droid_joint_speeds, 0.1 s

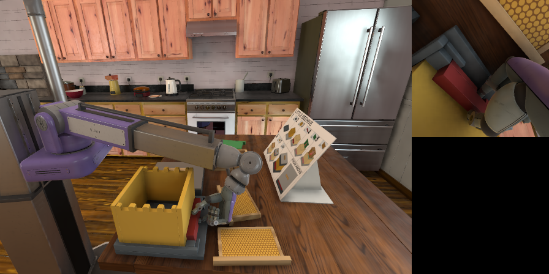R joints 26 83 267 -29 -112 -36, 551 -356 38, -96 -18 -22, 24 -11 -96, 5, tips 14 29 122, 16 64 123, 7 33 71, -8 29 64, -18 31 56. Torso joints 696. Base. Camera 540 -850 494, 8 93 -37, 99 -10 -3

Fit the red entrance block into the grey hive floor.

[0.00, 0.00, 0.000, 0.00, 0.00, 0.00, 0.93, 0.000, -0.017, 0.004, -0.005, 0.024, 0.006, 0.000, 0.000, 0.000, 0.000, 0.000, 0.000, 0.000, 0.000, 0.000, 0.000, 0.000, 0.000, 0.00]
